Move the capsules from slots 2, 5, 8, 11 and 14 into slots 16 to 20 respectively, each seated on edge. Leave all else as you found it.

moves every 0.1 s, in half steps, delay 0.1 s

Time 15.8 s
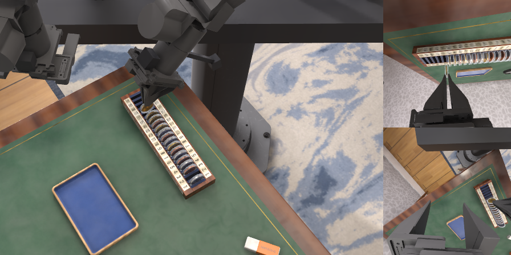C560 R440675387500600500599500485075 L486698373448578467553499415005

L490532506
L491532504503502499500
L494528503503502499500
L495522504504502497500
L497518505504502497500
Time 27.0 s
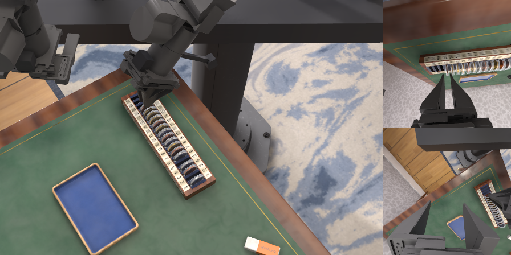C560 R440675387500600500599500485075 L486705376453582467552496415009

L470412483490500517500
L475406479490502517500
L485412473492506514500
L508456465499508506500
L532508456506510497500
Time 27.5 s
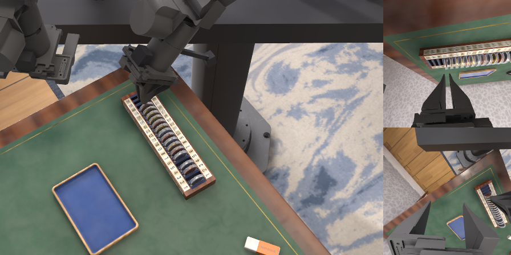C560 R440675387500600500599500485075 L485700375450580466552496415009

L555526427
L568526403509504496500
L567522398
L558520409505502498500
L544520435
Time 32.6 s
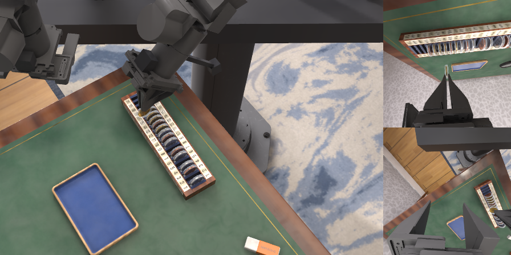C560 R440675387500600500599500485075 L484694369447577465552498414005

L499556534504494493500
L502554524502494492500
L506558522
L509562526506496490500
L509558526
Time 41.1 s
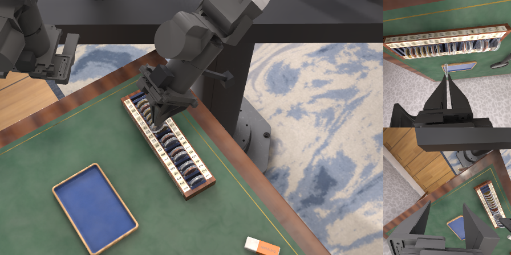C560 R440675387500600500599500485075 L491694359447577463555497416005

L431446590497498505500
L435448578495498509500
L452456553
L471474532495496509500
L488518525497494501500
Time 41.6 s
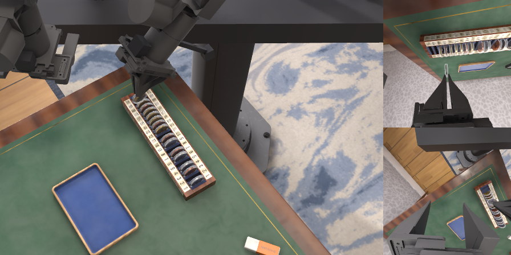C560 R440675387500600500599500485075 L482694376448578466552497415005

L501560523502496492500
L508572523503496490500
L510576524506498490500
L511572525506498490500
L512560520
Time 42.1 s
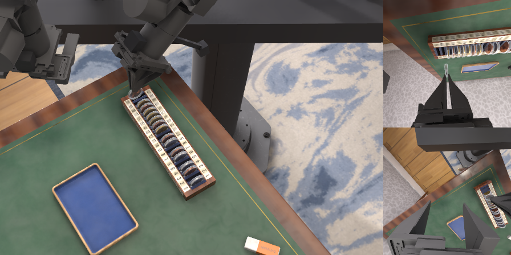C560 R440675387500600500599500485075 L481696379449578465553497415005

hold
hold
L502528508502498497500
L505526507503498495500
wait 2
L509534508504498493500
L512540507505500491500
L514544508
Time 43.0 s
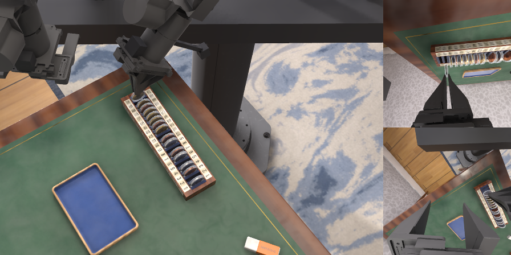C560 R440675387500600500599500485075 L482700380450580466553497415005

L514548508
L516550509506500490500
L516554509506500490500
L517554510506500490500
L514546508
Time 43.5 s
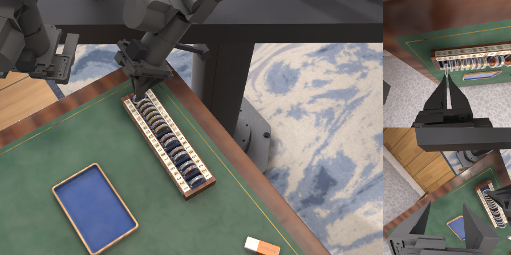C560 R440675387500600500599500485075 L482703380452581467553497415005

L500508500500500500500
L484470491496500507500
L483460490495500509500
L481460489
L483460490
hold
L483460490495500509510
L483462490495500509505
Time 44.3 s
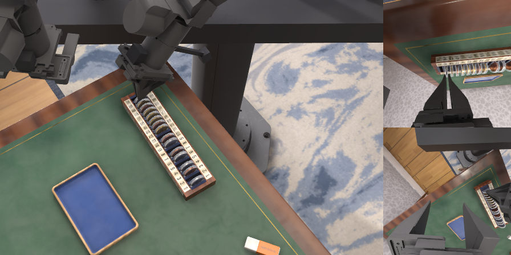C560 R440675387500600500599500485075 L483705381453582468553497415005

L481456489
L474430485492500514500
L466402479489500519500
L467394472488502521500
L474394465488504521500
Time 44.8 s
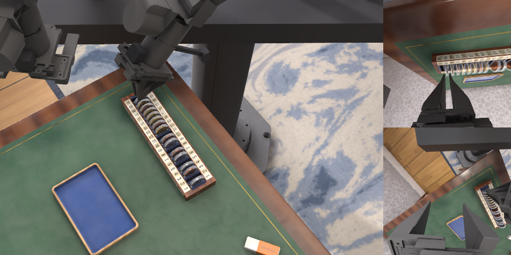C560 R440675387500600500599500485075 L482704380452582468553497415009

L494414458490506517500
L516450452493506512500
L540502445499504502500
L556548446506502494500
L552552456508502491500
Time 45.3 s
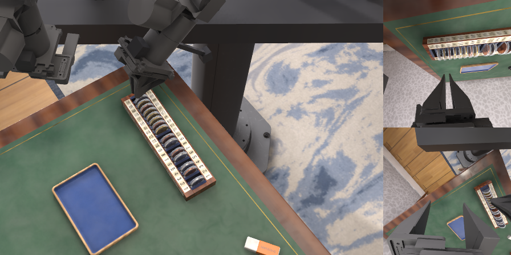C560 R440675387500600500599500485075 L483697374447578466552498415009

L536536465
L524534477507504492500
L520536486
L517536491507504492500
L515532490
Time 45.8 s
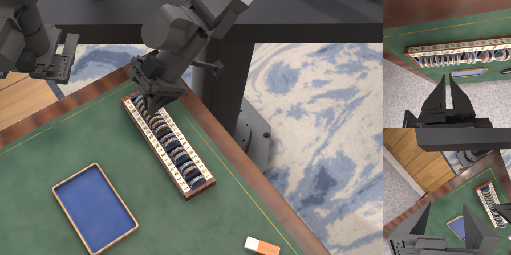C560 R440675387500600500599500485075 L489700368450580467553498415009

L512528491
hold
L506520494
L505520496
L507526499505502496500
L511530501
L512532502506502494500
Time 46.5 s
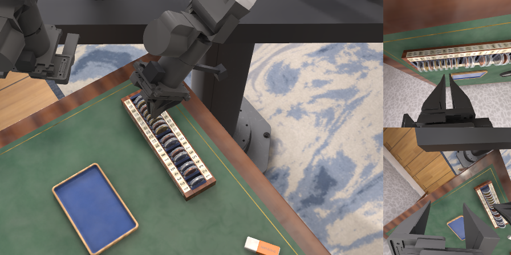C560 R440675387500600500599500485075 L490702367450581468553498415009

hold
hold
hold
L507532499500504496500
L504536497
L501540498
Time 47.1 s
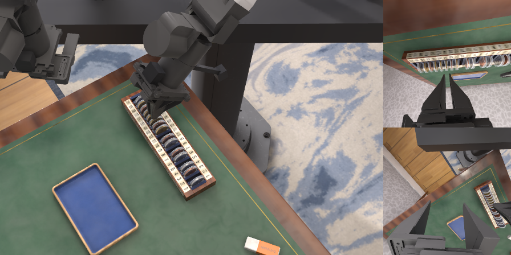C560 R440675387500600500599500485075 L490702368451581468553499415009

L503542499
L503544502500502496500
L502540501500502496500
L503536499
L502530497499502497490
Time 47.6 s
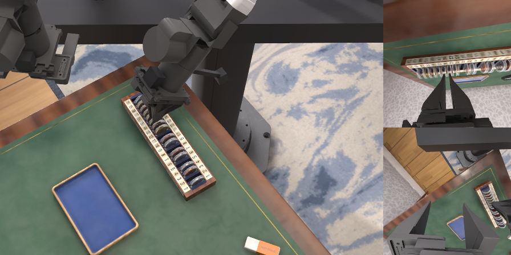C560 R440675387500600500599500485075 L491705368452582469552498415009

L494498490496502503500
L486468480494502506500
L484462480492502507500
hold
L485462482
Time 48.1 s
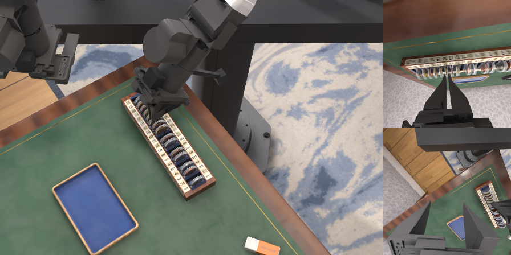C560 R440675387500600500599500485075 L490706368451582469552498415005

hold
L485458482492502507500
L478432478490502513500
L469404473487500518500
L466384474485500522500
L464370475483500522500
L462370481483498522500
L462386495484494521500
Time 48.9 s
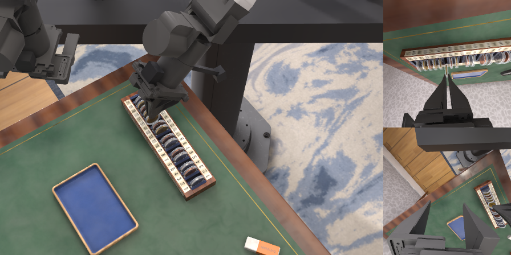C560 R440675387500600500599500485075 L489699367448579467552498415005

L465422522489492515500
L465454549495492509500
L457470572
L451484583500498504500
L462518575505498496500
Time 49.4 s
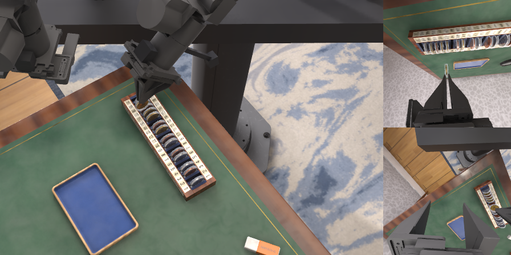C560 R440675387500600500599500485075 L484692372445575463553497415005

L478550559507496488500
L492560539508496486500
L498564524
L504562518508496486500
L506548515
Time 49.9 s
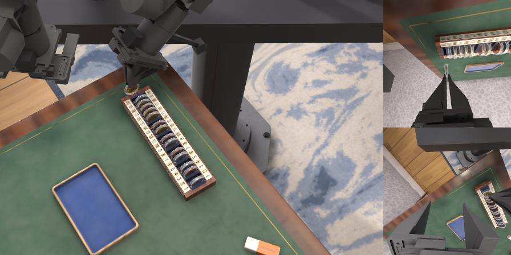C560 R440675387500600500599500485075 L479696381446577466552498414005

L499532511504496493500
L492522509
L492518507500498496500
L495518509
L501524510
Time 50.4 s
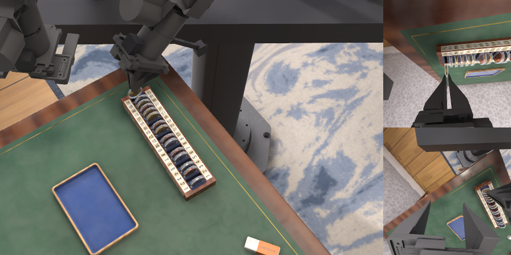C560 R440675387500600500599500485075 L480700382450580467553498415005

L508528511503498495500
hold
L508530509504498493500
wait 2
L517536510504502489500
L524542511503504486500
L526546510504504484500
L525548509
L526556510506504485500
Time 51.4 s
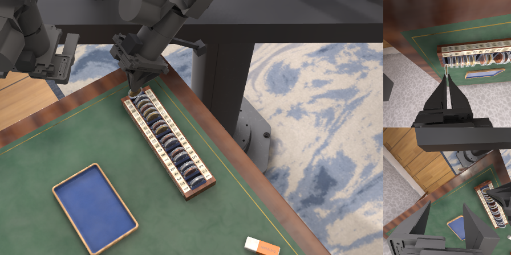C560 R440675387500600500599500485075 L480701382451581467552497415005

L524560511506504485500
L524558511
L517548510
L498510499499502497500
L478474490494502506500
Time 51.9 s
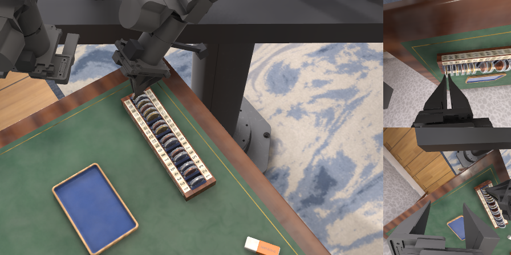C560 R440675387500600500599500485075 L482705383453583468552497414005

L475466488493502508500
hold
hold
L484476491
hold
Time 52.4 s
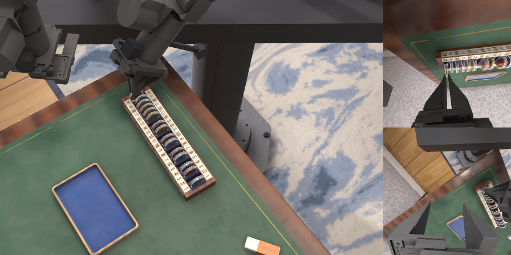C560 R440675387500600500599500485075 L480703382452581468552497414005

L488480493495502504510
L488480493495502504504
L486474492
L475440488493502512500
L465404485489500519500
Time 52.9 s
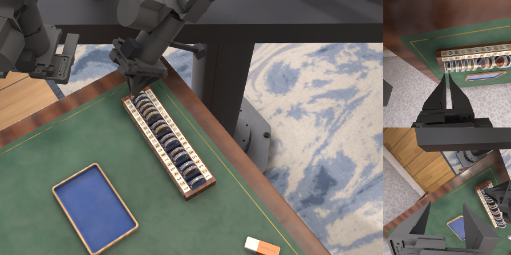C560 R440675387500600500599500485075 L480703382452581468552497414007

L461386483487500523500
L465380485487500523512
L488388489491502516500
L517408498497502505530
L547418510501504498500
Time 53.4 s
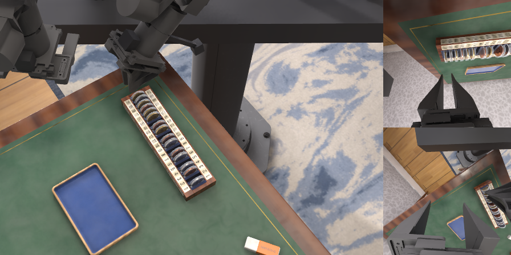C560 R440675387500600500599500485075 L478697381448579466552497415019

L573424525504504493516
L593428534507504488500
L600430534507502488505
L589436525
L574450519504500493500
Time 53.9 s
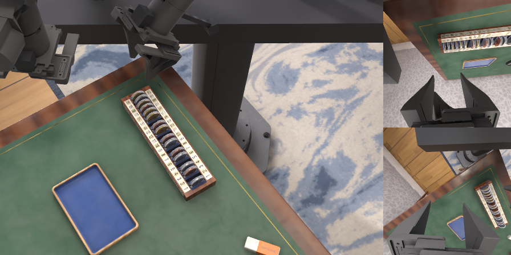C560 R440675387500600500599500485075 L487684384448579467551497414060

L557468514
hold
hold
hold
hold
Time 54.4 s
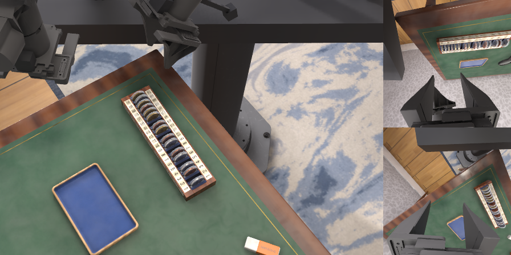C560 R440675387500600500599500485075 L494679386451580467552497415060

hold
hold
hold
hold
hold
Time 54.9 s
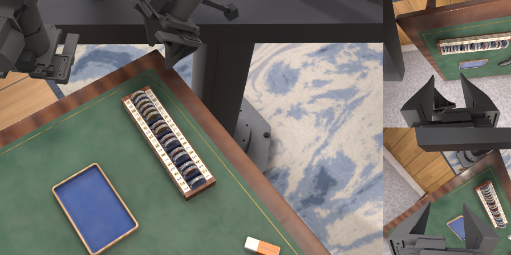C560 R440675387500600500599500485075 L495679386451581467552497415060

hold
hold
hold
hold
hold
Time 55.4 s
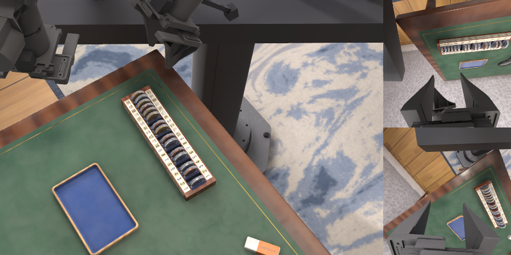C560 R440675387500600500599500485075 L495680386451581467552497415060

done
